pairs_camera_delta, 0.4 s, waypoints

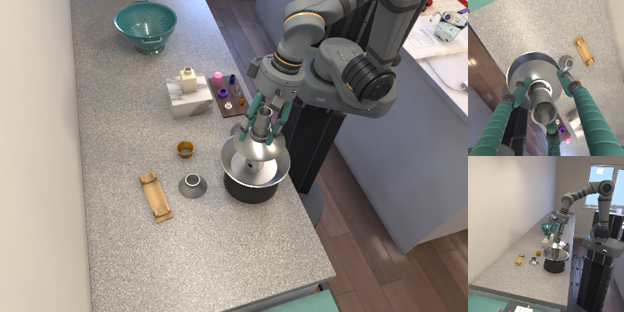R 54 -59 880, -28 68 68, -79 25 -57, 65. Base. Camera 912, 8 -59 -80

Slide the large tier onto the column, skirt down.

position x=-2 y=+17 z=+24 rotation rx=-0.1 ry=+0.0 rz=+0.0 grip=-3 | base forward=+0 left=+0 turn_left=+0.0
